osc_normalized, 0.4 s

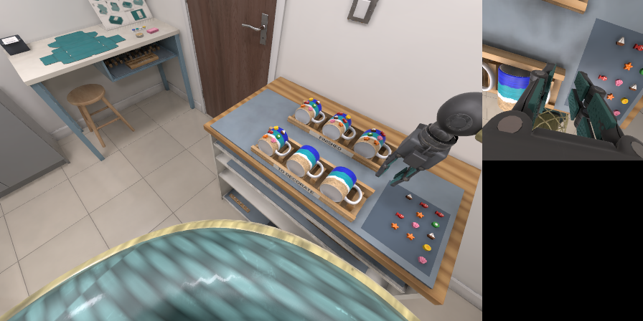R 624 -176 949, 2 6 -100, -23 -97 -6, 32. Base. Camera 114 38 1440, 52 31 -80, 52 -86 0

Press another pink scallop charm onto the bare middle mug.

[-0.087, -0.528, -0.243, -0.050, 0.008, 0.000, 0.43, 0.000, 0.000, 0.000]
